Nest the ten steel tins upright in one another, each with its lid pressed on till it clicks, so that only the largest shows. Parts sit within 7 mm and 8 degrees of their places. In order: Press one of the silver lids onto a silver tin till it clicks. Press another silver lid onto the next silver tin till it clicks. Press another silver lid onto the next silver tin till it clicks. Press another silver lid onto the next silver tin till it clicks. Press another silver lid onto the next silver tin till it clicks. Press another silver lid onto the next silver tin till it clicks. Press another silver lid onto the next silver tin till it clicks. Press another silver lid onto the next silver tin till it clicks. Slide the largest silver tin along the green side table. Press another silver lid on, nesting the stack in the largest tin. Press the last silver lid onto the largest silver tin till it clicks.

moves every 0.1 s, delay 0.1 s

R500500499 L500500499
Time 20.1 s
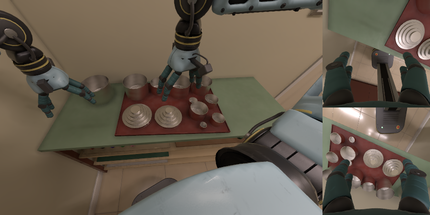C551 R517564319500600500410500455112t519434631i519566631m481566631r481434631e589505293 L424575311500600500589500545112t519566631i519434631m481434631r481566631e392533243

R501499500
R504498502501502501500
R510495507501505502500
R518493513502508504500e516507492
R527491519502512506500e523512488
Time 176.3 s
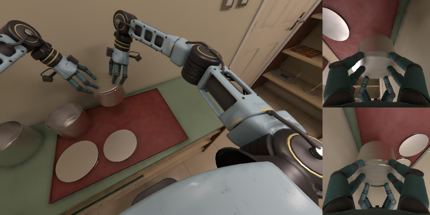C551 R448583358460590480544500410052t518466631i519534631m481534631r481466631e527547321 L423583345538591519456500590053t519535631i519466631m481466631r481534632e401541256

B499555501
Rt498504499 B499560501
L512496500t497493499 B500561501
B500560500
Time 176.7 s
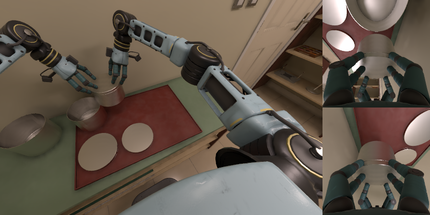C551 R449583358461590481544500410052t519466631i519535631m481534631r481466631e529547321 L424583346538590519456500590053t519535631i519466631m481466631r481534632e403541257

B500555500
B500549501
Rt498503500i500493500 B500539501
B499528500
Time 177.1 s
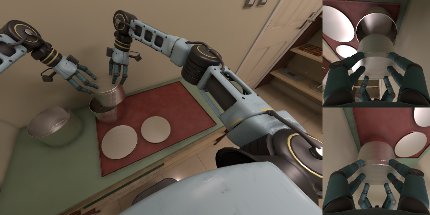C551 R449583358461590481544500410052t519466631i519535631m481534631r481466631e531547322 L424583346538590519456500590053t518534631i519465631m481466631r481534632e405541258

Ri500492500 Li500510499 B500515500
hold
hold
Ri500492499 Lt498493500
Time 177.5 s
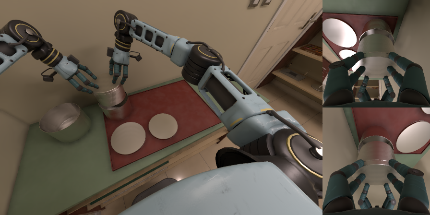C551 R450583358461590481544500410052t519466631i519535631m481534631r481466631e533547323 L425583346538590519456500590053t518534631i519465631m481466631r481534632e406541259

R492496491
Rt498503501
hold
hold
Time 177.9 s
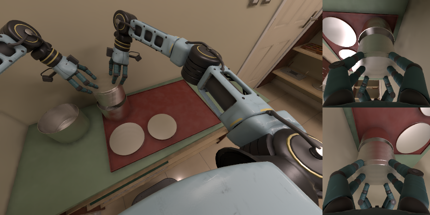C551 R449583358461590480544500410052t519466631i519534631m481534631r481466631e532547323 L424583346538590519456500590053t519534631i519466631m481466631r481534632e406541258

Ri500492499 Li500510499
Lt497492499
Rt498503499
hold
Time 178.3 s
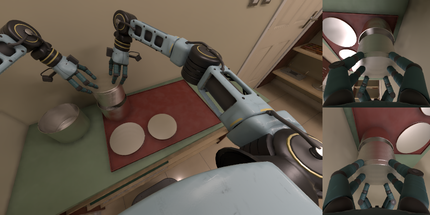C551 R449583358461590481544500410052t519466632i519534631m481534631r481466631e532547323 L424583346538591519456500590053t519534631i519466631m481466631r481534632e405541258

hold
R491500490500499503500 L509500498
R490505489 L507505497i500511499
R490514489t497503500 L507515497502502499500t497492498
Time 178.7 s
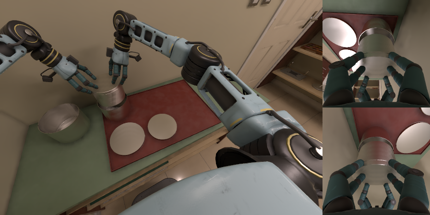C551 R449584358460590481544500410052t519466631i519534631m481534631r481466631e532547323 L424584345538591519456500590053t519534631i519465631m481466631r481534632e405542258

R491522490500499503500 L508523498
R492528491 L510528499
R494531492 L511530500
R494531492 L511531500i500511498r500500499
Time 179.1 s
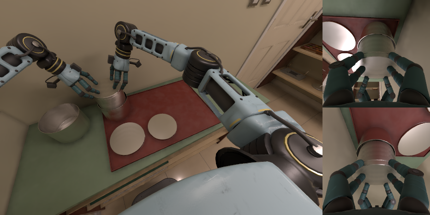C551 R448592357460590481544501410052t518466631i519534631m481534631r481466631e534552324 L423592345538591519456499590053t519534631i519465631m481466631r481534632e403546257

R494531492 L511531500
R494531492 L511531500
R493530492t498503500 L511530500i500512498
R493523492 L510524500t498492499
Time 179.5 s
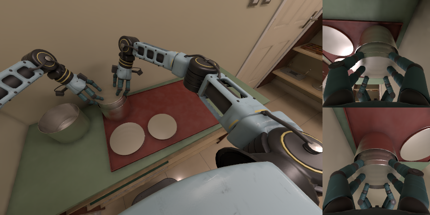C551 R448603357460590481544501410052t518466631i519534631m481534631r481466631e534557324 L423603345538591519456499590053t518534630i519465631m481466631r481534631e402551257

R493515492 L510516500t498492500
R493506492
R494501492 L511501500
Li500512499
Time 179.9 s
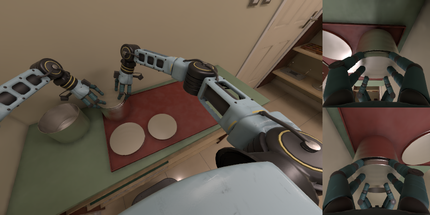C551 R448608357460590481544501410052t519466631i519534631m481534631r481466631e534559323 L423608345538591519456499590053t519535631i519466631m481466631r481534631e402553257

Lt497491500
Ri500492499
Lt497491499
L510496500
R497497496t498504500 L506496499501500498500
R504497502500501503500 L499496497501499498500
R509497506500503502500 L494496496501498498500
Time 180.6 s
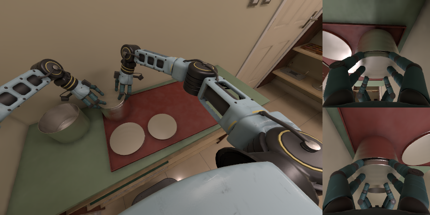C551 R448608357460590481544501410052t518466631i519534631m481534631r481466631e535559324 L423608345538591520455499590052t518534631i519466631m481466631r481534631e402553256

R512496507 L491496495i500510498
R512492507t500500499i500498500 L490492494501499499500t501500500i500500499
R509483505t502498500i500505501 L492484496t502506501i500492501
R506478504t502497500i500506501 L495478497t502507500i500491501
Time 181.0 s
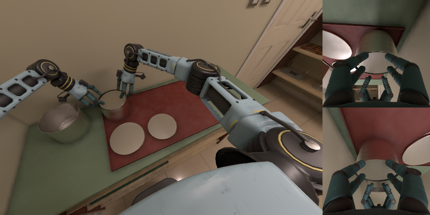C551 R451607360458589482541502409043t517469631i519528630m481534631r481466631e537559325 L420607344539590521454499589037t517528631i519475630m481466631r481534631e400553255

R504479501 L498479498i500493501
R502485499i500503500 L500485498
Lt501501500
hold
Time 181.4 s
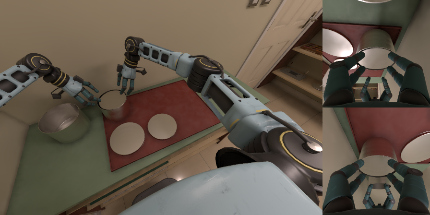C551 R452601361458589483541502409051t519466631i519533631m481534631r481466631e537556325 L419601344539590522454499589050t518534631i519467631m481466631r481534631e399550255

Li500499500
hold
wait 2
L501499498
R501499498 L500499497
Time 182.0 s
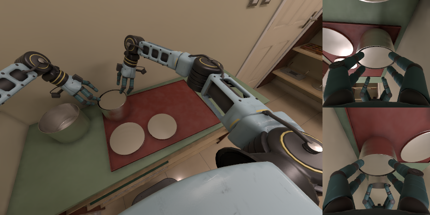C551 R452601361458589482541502409051t519466631i519534631m481534631r481466631e537556325 L419601344539590521454499589051t519534631i519466631m481466631r481534631e400550255

hold
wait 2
L501500498
hold
hold
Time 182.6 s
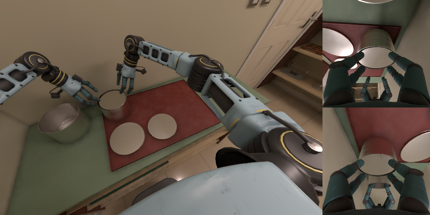C551 R452601361458589482541502409051t519466631i519534631m481534631r481466631e537556325 L419601344539590521454499589051t519534631i519466631m481466631r481534631e399550255

R504492499 L494500492499503502500
R508485501 L487500486498506504500
R515475505 L477500477497510507500
R522470509 L470501469496514509500
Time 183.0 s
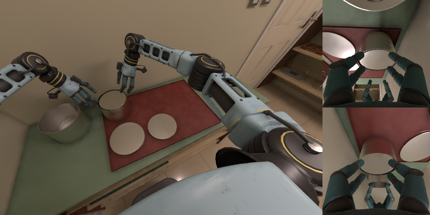C551 R454597361458589482541502409051t519466631i519534631m481534631r481466631e539555325 L416601340537591518459499591051t519534631i519466631m481466631r481534631e398550253

R531473514 L464502462496517511500
R537480516 L459502458496519512500
R530489513 L456502456496520513500
L456502456496521513500
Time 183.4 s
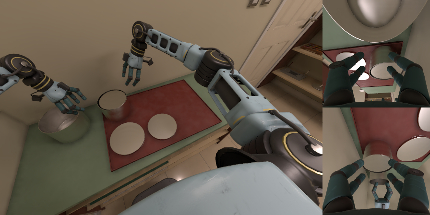C551 R464590366458589483541502409051t519466631i519534631m481534631r481466631e545552326 L403602328528596508477498597051t519534631i519466631m481466631r481534631e392548246

R508498502 L460502460497519512500
L466502465498516511500
L475501474498512508500
L483501481499509506500
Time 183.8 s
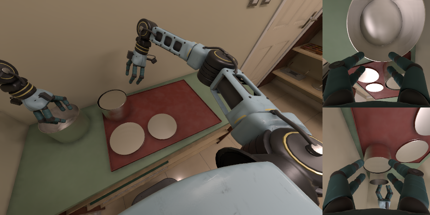C551 R466589367458589482541502409051t519466631i519534631m481534631r481466631e546552327 L391603317517599502496499600051t519534631i519466631m481466631r481534631e387547239

L491500489
hold
hold
hold
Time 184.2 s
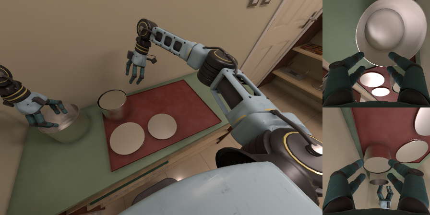C551 R465590367458589482541502409051t519466631i519534631m481534631r481466631e546552327 L388603314514599500501499600051t519534631i519466631m481466631r481534631e386547237

hold
B500500499
B500498489
B501495472
B501492458
R504500501 B501492457
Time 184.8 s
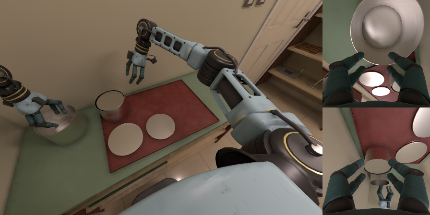C551 R466589368458589483541502409051t519466631i519534631m481534631r481466631e549552327 L389603314514599501501499600051t519534631i519466631m481466631r481534631e388547240

L503499500 B501494469
B501497487
hold
R497499496500500500500
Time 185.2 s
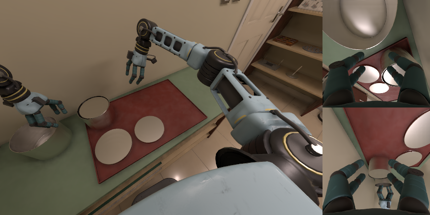C551 R465590367457589482541502409051t519466631i519534631m481534631r481466631e545552326 L388603314513599500501500600051t519534631i519466631m481466631r481534631e385546236

hold
hold
hold
hold
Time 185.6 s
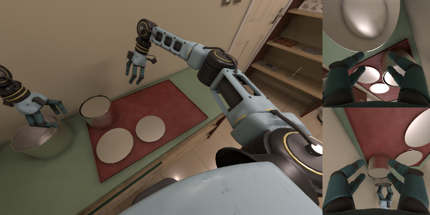C551 R465590367457589482541502409051t519466631i519534631m481534631r481466631e546552327 L388603314514599500501499600051t519534631i519466631m481466631r481534631e386547237

hold
L495496493500503502500
L489492487500506504500
L480488478500510507500
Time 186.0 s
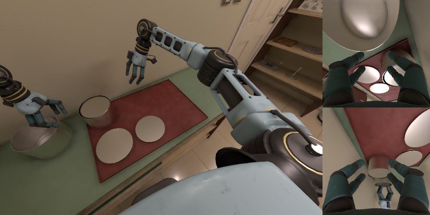C551 R465590367457589482541501409051t519466631i519534631m481534631r481466631e546552327 L388603313513599500502499600051t519534631i519466631m481466631r481534631e386546235

L474487472501512508500
L472493470501513509500
L475500472501512508500
L482508479500509506500
